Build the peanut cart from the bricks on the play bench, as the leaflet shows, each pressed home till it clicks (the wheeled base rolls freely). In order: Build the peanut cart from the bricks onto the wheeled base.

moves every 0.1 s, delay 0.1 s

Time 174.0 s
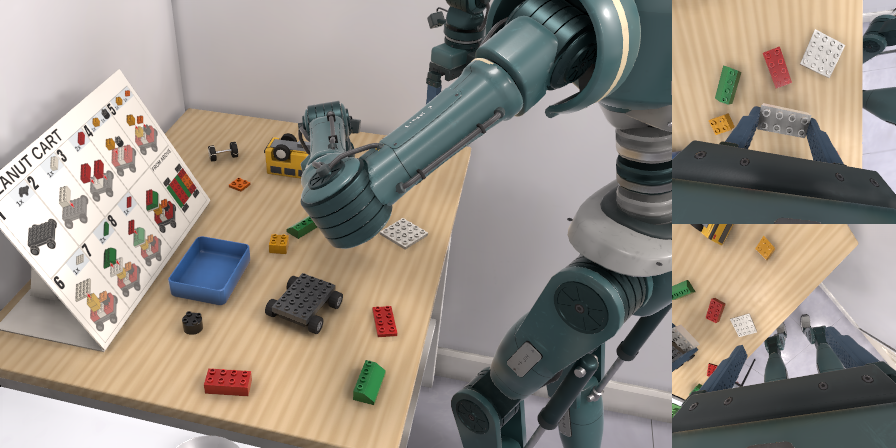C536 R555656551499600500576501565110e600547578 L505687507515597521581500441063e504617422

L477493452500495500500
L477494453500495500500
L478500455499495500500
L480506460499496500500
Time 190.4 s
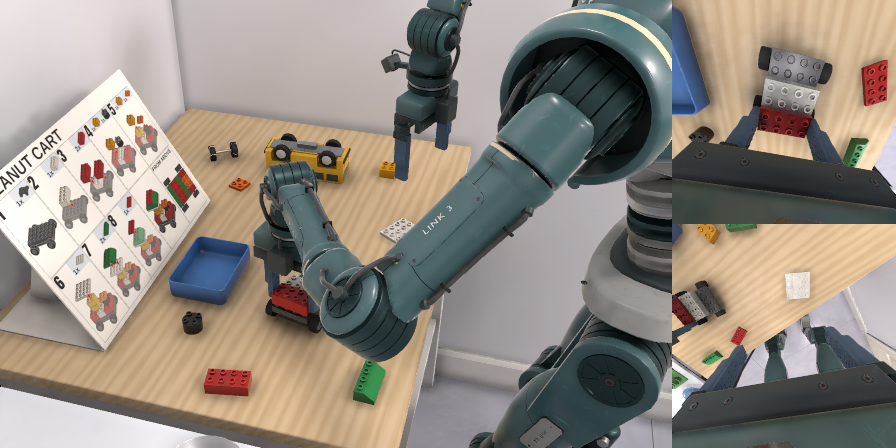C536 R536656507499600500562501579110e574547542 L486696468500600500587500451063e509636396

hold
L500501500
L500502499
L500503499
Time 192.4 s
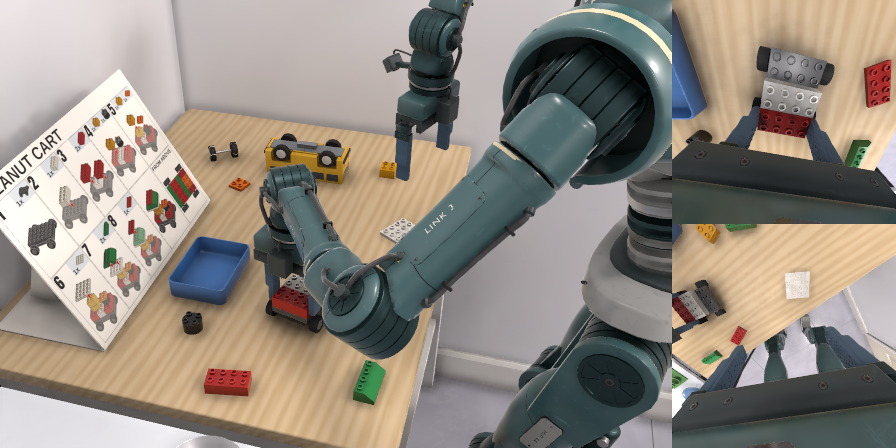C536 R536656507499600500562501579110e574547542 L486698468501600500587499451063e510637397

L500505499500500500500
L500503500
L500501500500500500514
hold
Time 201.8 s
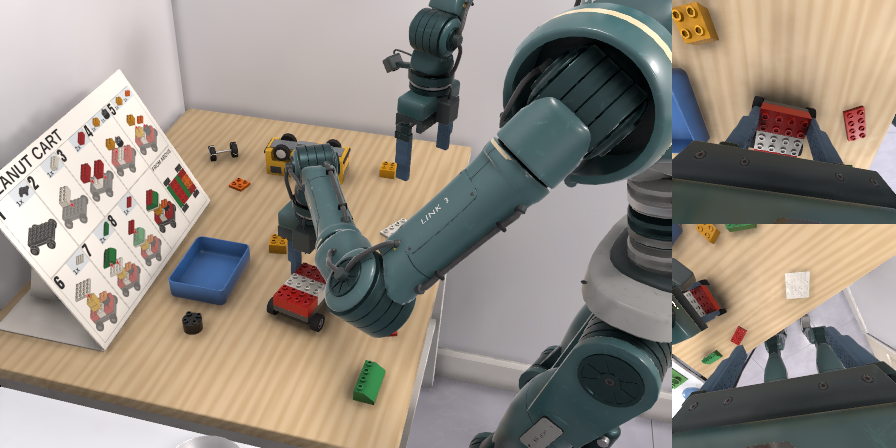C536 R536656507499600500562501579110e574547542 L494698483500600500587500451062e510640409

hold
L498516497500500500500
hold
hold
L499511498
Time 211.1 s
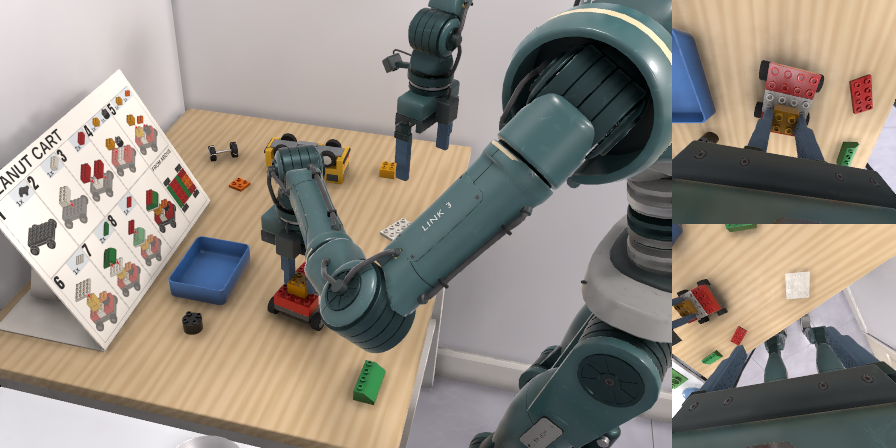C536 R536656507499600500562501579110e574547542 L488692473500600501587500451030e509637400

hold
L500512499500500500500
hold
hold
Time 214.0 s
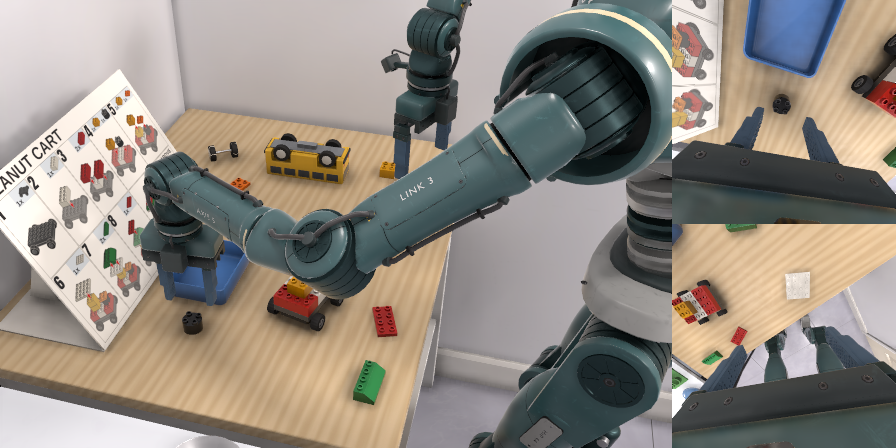C536 R536656507499600500562501579110e574547542 L446693464501600500598499479055e499629412

L500514500
L500507500
hold
hold
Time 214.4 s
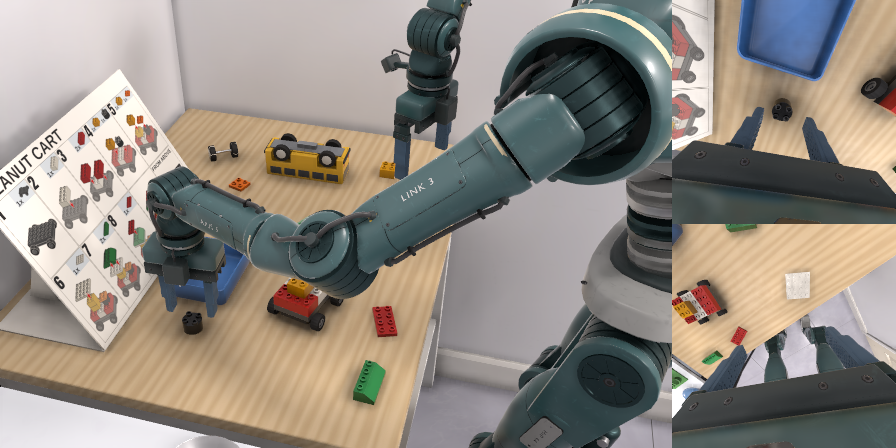C536 R536656507499600500562501579110e574547542 L446698464500600500598500479055e500630414

hold
hold
L499510500500501500500
L498519501
L499520501500501500500
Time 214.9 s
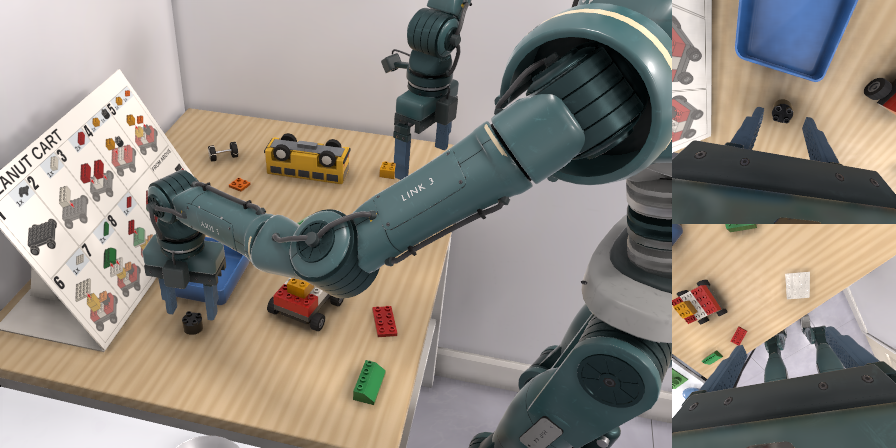C536 R536656507499600500562501579110e574547542 L446700464500600500598500478055e501630415

L499514500500501500500
L500507500
hold
hold
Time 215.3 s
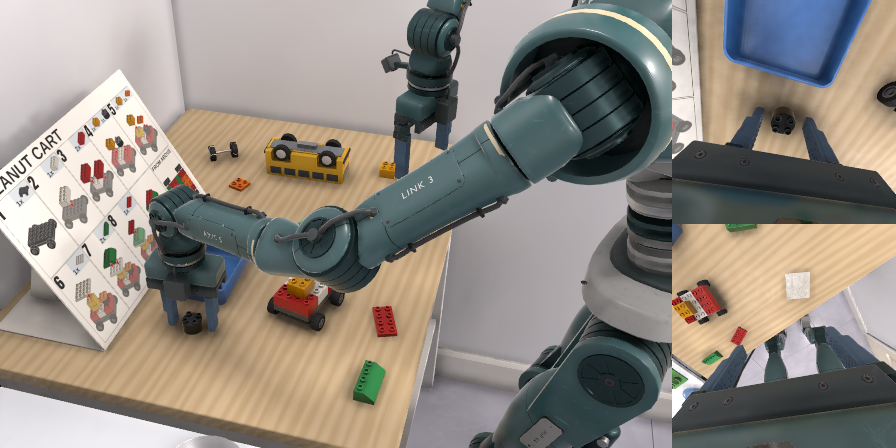C536 R536656507499600500562501579110e574547542 L445705464500600500597500477055e501631418

L500500500500500500463
hold
hold
hold
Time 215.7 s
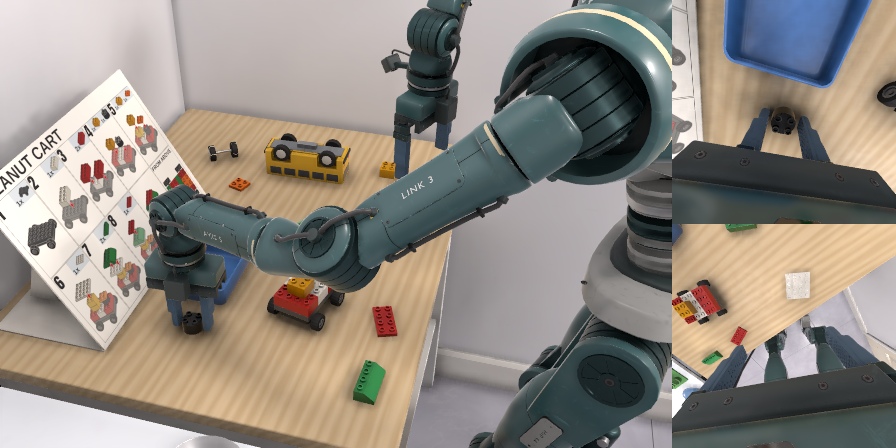C536 R536656507499600500562501579110e574547542 L445705464500600500597500477036e501631418

hold
hold
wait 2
L499487500
L502474501
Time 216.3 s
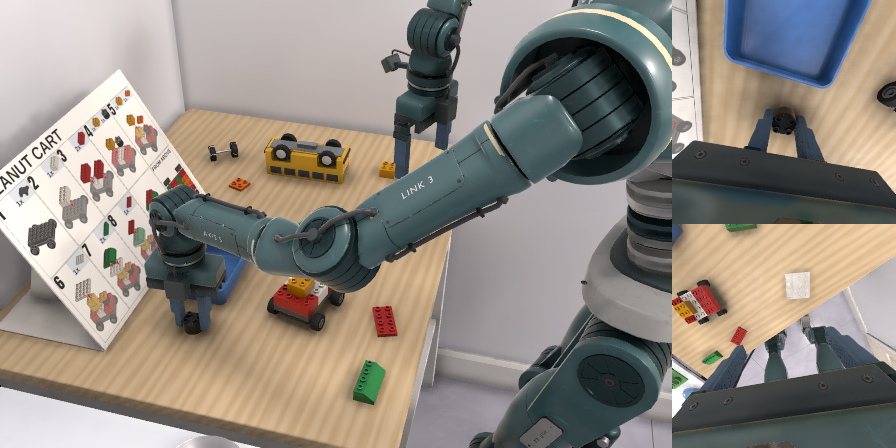C536 R536656507499600500562501579110e574547542 L445705465500600500597500477030e501631418

L513465505501502500500
L528466510501505500500
L539471515500507499500
L546478518500507499500
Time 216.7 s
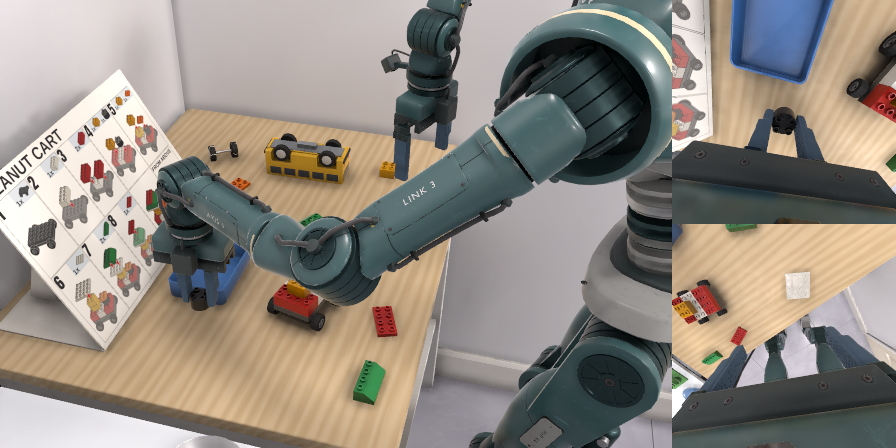C536 R536656507499600500562501579110e574547542 L451692467499600501597501474030e501631410

L548481519501508499500
L549481519501508499500
L550480519501508499500
L549481519500508499500
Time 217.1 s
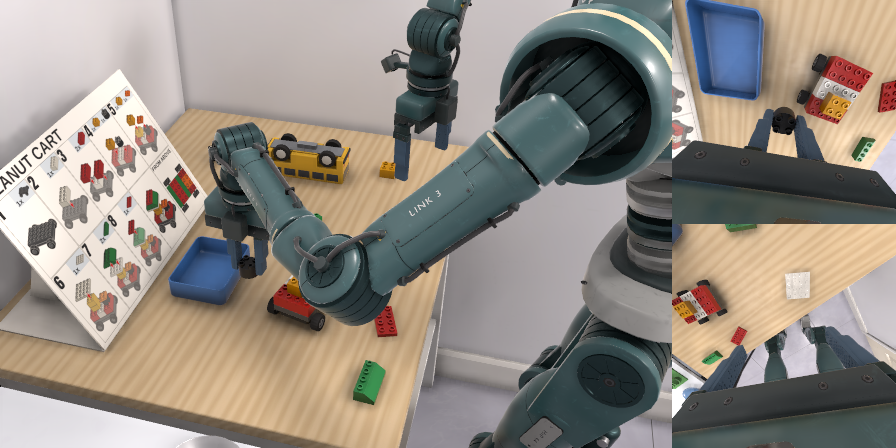C536 R536656507499600500562501579110e574547542 L471683474500600502593501463030e504633406

L548486519500508499500
L545493518501507499500
L529507511501505499500
L511518504
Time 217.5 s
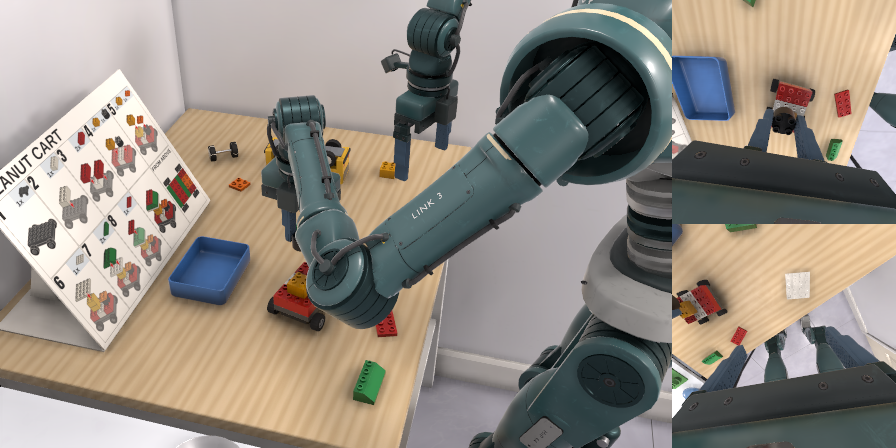C536 R536656507499600500562501579110e574547542 L491677482500600503588501453030e506636408

L502521501
L500516500
L500508500
hold
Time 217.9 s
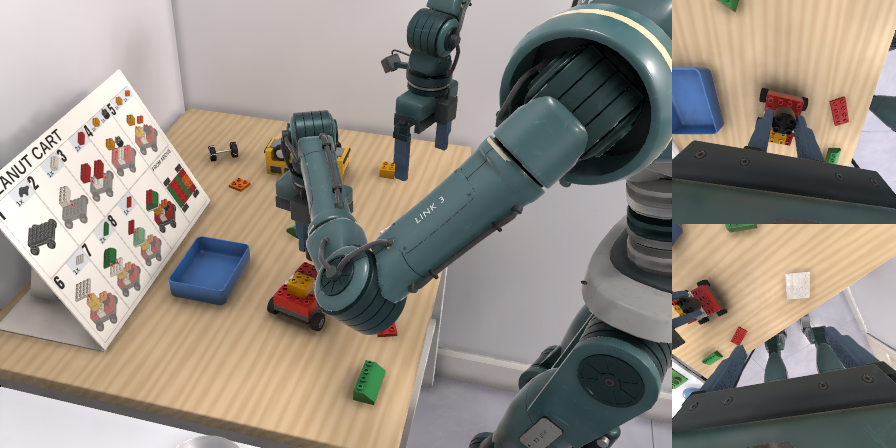C536 R536656507499600500562501579110e574547542 L494684483501600503587500451030e508638408

hold
hold
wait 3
L500507500
L500513500499500500500
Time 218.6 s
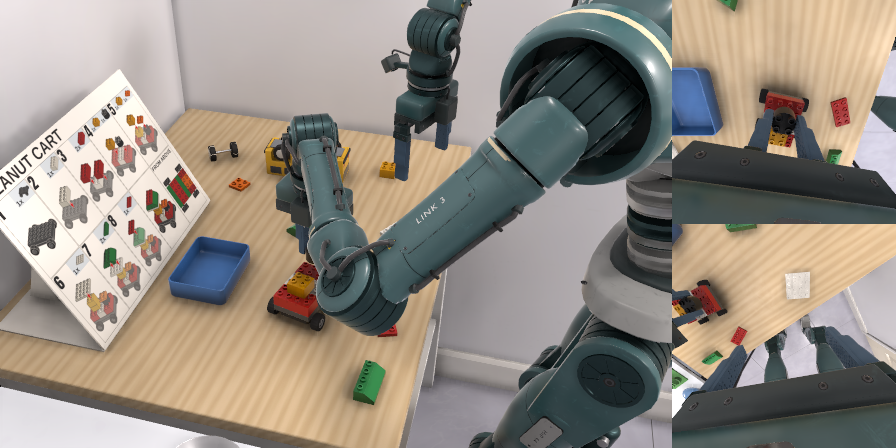C536 R536656507499600500562501579110e574547542 L494685483501600503587500451030e508638408

L500515499
L500512500
hold
L500502500
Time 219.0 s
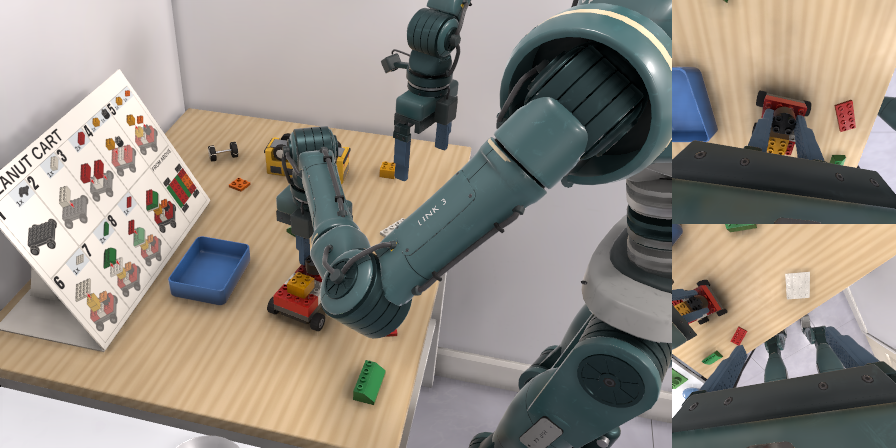C536 R536656507499600500562501579110e574547542 L494690483501600502587500451030e509640408

L500500500
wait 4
L500501500
L500501500501499499500
L500502500
L500502500500500500500
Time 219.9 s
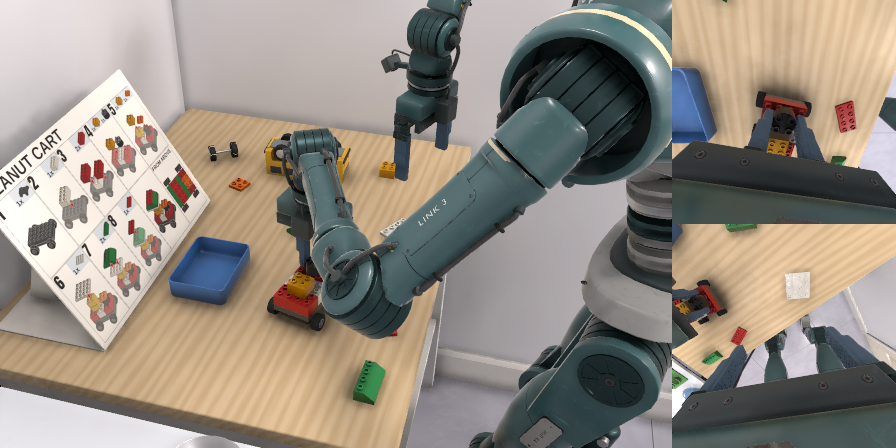C536 R536656507499600500562501579110e574547542 L494691483502600503588500452030e510640408

L500502500
L500502500
L500504500
L500506500
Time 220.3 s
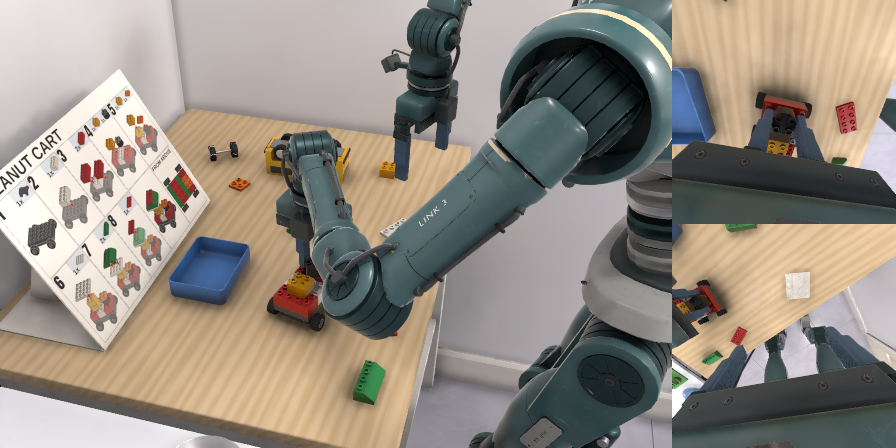C536 R536656507499600500562501579110e574547542 L494692483502600503588500452030e510640408

L500508500
L500510499
L500510499499500500500
L500511499498500501500
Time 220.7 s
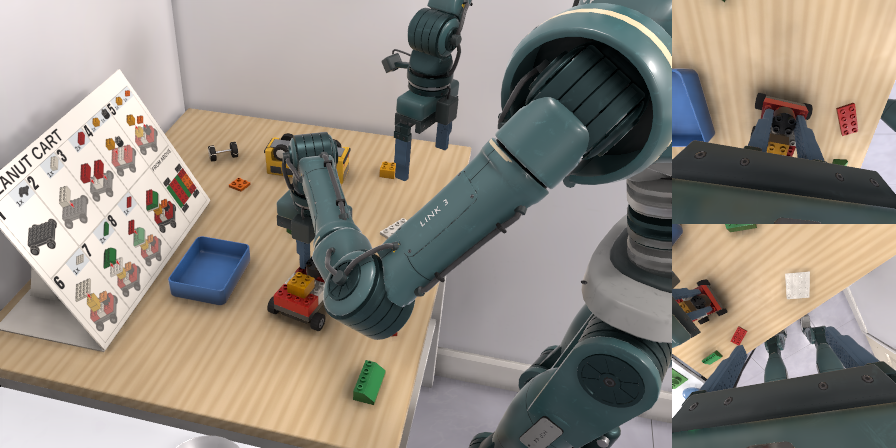C536 R536656507499600500562501579110e574547542 L494692483502600503587500452030e510640408

L500511499498500502500
L499511498498500502500
L499511498499500500500
L499511498499500498500
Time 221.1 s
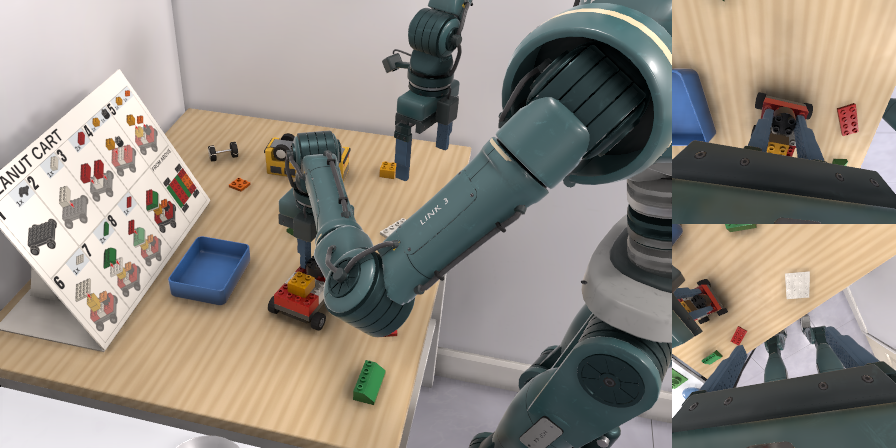C536 R536656507499600500562501579110e574547542 L494692484500600501587501451030e510640409

hold
L499511498499500500500
hold
hold
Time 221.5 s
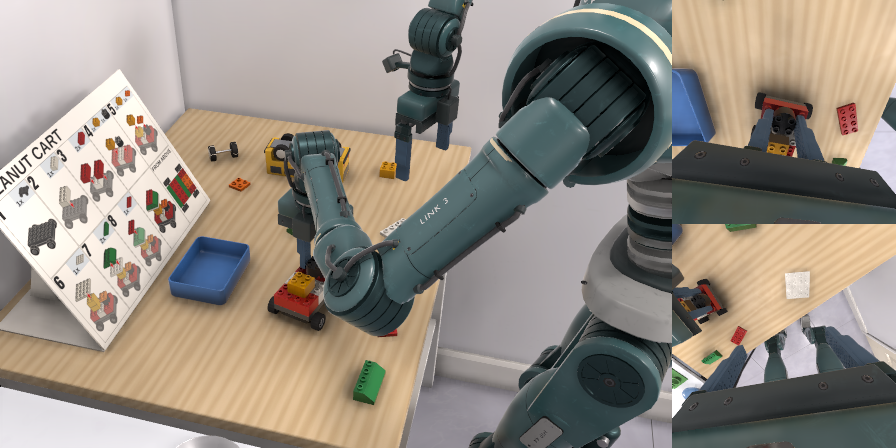C536 R536656507499600500562501579110e574547542 L494692483501600500587500451030e510640410

L500507499500500500500
L500503499
L500502499
L500501499500500500514
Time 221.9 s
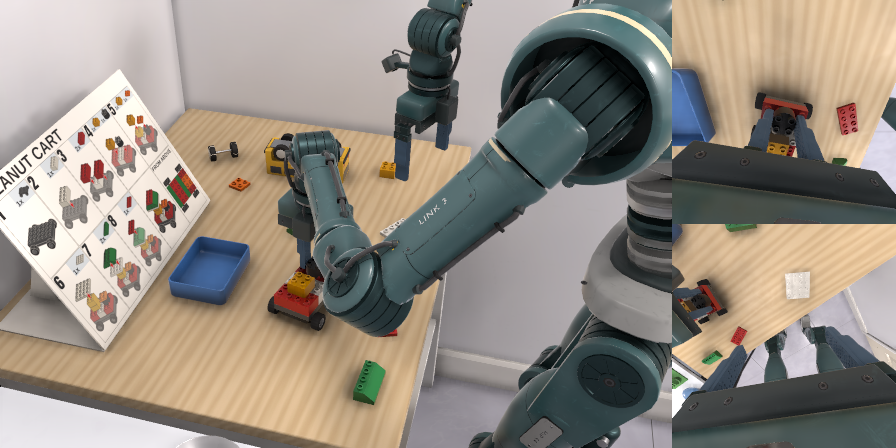C536 R536656507499600500562501579110e574547542 L494692483501600501587500451030e510640410

hold
hold
hold
hold
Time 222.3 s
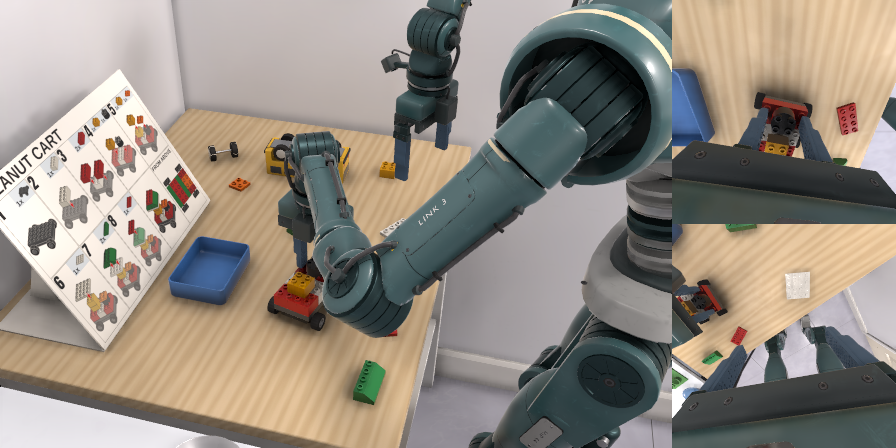C536 R536656507499600500562501579110e574547542 L494693483501600501587500451044e510640409

hold
L500488500
L499476499500501500511
L492471494500504501500
L487474487499508501500
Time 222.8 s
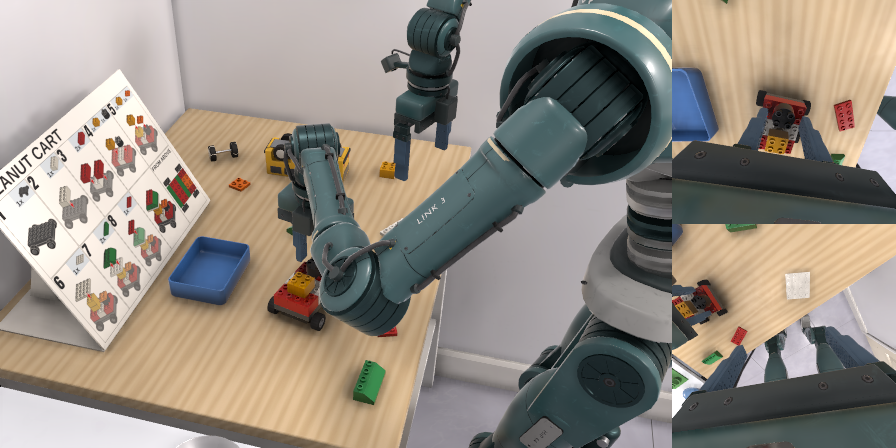C536 R536656507499600500562501579110e574547542 L494688483501600501587500451049e509639409

L487478487499509500500
L491482491499508500500
L496490496
L499496499
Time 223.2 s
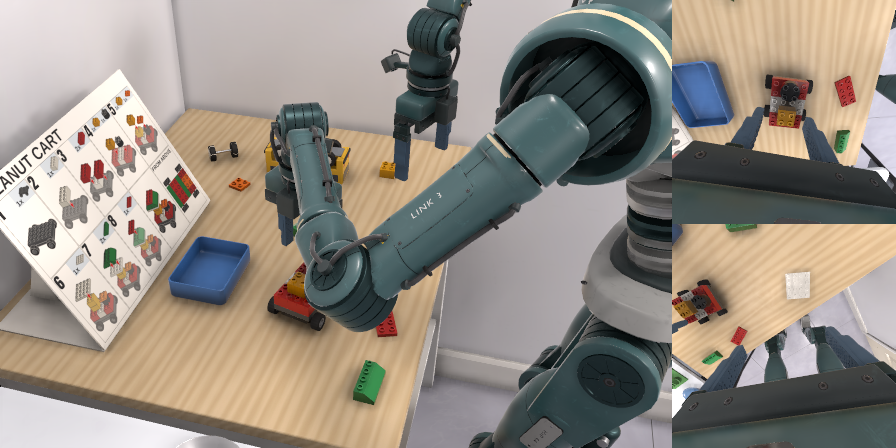C536 R536656507499600500562501579110e574547542 L489678478500600500581500441055e505634406

hold
hold
L500500500500501500500 B500499499
B501498490
